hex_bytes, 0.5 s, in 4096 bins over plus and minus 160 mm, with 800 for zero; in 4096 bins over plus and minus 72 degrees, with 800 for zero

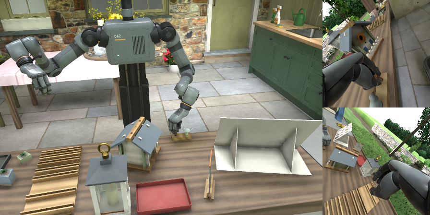R -533 440 1005, 15 98 -13, 73 -20 -65, 19, tips 17 29 124, 25 65 124, 6 65 125, -13 40 67. L 54 766 1158, 1 100 -1, 80 0 60, 6, tips 16 -34 124, 24 -57 125, 6 -56 125, -13 -40 67. Base. Camera 1640, -2 47 88, 100 3 0

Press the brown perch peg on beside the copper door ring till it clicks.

80A81A808800800800C147FF7D98008018258058008297FF8008008008028047E8800800800FFF81D69E7767FB8997B48008707AD8007FC7C8800800800
